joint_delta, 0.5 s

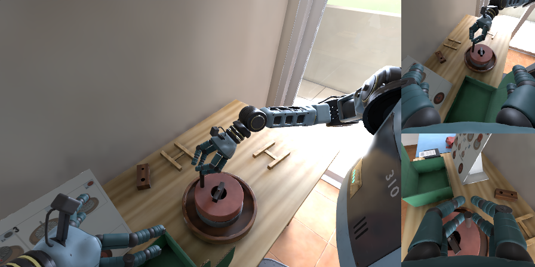R joints 1 48 -22 123 61 -44 70, 461 -109 208, 50 66 -56, 80 -60 0, 9, tips 19 -12 131, 19 12 131, -19 13 131, -19 -13 131. L joints 70 68 -64 101 128 -70 30, 477 178 374, 5 -79 -61, -100 -6 0, 112, tips 19 81 122, 19 -81 122, -19 -81 122, -19 81 122. Torso joints 770. Base. Camera 264 261 737, 34 -65 -68, -90 -43 -3

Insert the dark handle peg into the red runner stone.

R496497494489500508489501t500500500i500500500m500481492r500519491 L501499500499500499500500t500500500i500501500m500501500r500500500 B500500500
